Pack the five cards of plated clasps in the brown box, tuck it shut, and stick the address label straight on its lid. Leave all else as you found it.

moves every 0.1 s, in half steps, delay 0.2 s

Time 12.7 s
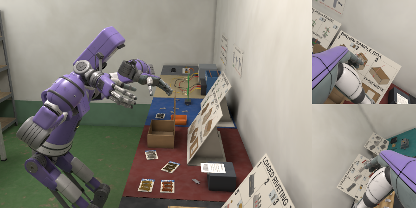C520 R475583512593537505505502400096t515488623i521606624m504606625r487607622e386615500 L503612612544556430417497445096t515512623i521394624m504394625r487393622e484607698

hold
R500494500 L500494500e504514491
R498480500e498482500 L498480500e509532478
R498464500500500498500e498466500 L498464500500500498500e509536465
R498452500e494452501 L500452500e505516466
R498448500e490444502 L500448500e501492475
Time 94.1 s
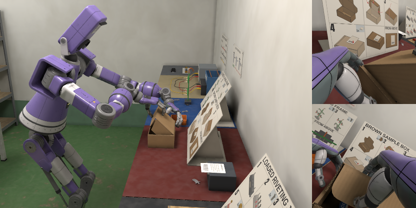C520 R499659654540591509592461491050t515515625i521579625m504581625r488580622e434632580 L518678671465567434412500547072t515496624i521410626m504410626r488409622e445634735

R500530500r500499500
Ri500498500r500499500
Rt500504500i501500500
Rt500503500i500501500
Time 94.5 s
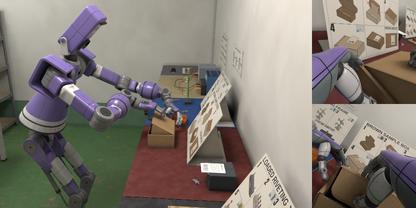C520 R498663654541591508591460491050t515514624i521578625m504581625r488579622e433634579 L518678671465567434412500547072t515496624i521409626m504410626r488409622e445634735

Rm500499500 Li500501499
Rt500503500m500499500
Rt500505500i500498500m500498500
Rt500507499i500497500 L502502500
R504506497500500502500t501508499
L502500500i500500501
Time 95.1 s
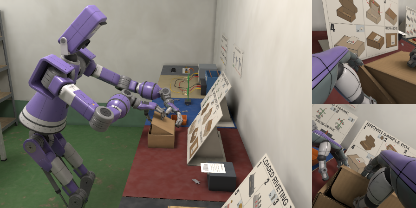C520 R498664654541591508591460491052t515513625i521579625m504581625r488579622e433634579 L518678671465567434412500547072t515496624i521410625m504410626r488409622e445634735

hold
Ri500498500m500499500
R504506499501500508500t500503500i500499500
R502508500503502520500t500499500i500499500m500499500
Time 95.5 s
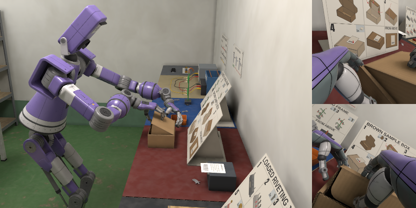C520 R498664654540591508591461491051t515514624i521579625m504581625r488579622e433634579 L519678671465567434412500547072t515496624i521410626m504410626r488409622e445634734

R502510498502502530500i500501500m500501500r500501500
R502514498503500536500t500499500i500502500m500502500r500502500
R498516498504500538500i500503500
R496516501503500536500
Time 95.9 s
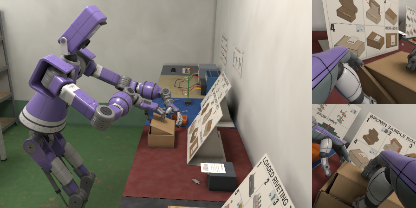C520 R497665654523597510597478490054t515512624i521579625m504583625r488580621e435632580 L519678671465567434412500547072t515496624i521410626m504410626r488409622e445634735

R496518501502500530500r500501500e511488508
R498520500501500520500
R498518500
R498510500501500504500m500497501
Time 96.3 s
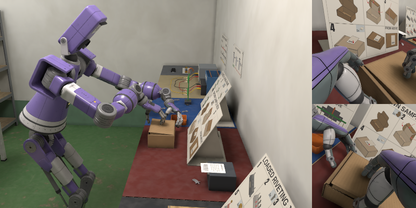C520 R496669654502599512599499490057t515511624i521581625m504586625r488581621e437630582 L519678671465567434412500547072t515496624i521410626m504410626r488409622e445634735

hold
Rm500496501
hold
R500496498m500495500 L503496510t500496500i500504500m500505500r500505500
R497480494 L510488525
